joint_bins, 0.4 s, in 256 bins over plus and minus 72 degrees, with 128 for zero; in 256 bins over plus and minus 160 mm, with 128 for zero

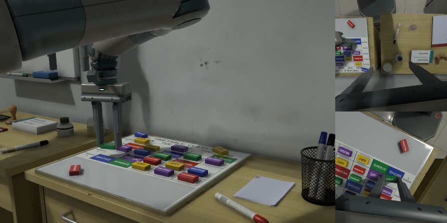R joints 103 30 -112 104 97 -73 62, 592 -140 803, -1 0 -100, -15 99 0, 43. L joints 106 17 -94 65 103 -97 48, 724 107 993, 0 0 -100, 0 100 0, 128. Torso joints 576. Base. Camera -201 -762 1107, 86 47 -22, 48 -88 -3

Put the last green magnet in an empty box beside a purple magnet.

126 126 128 122 129 128 139 81 128 128 128 128 128 128 128 255 128 128 128 128
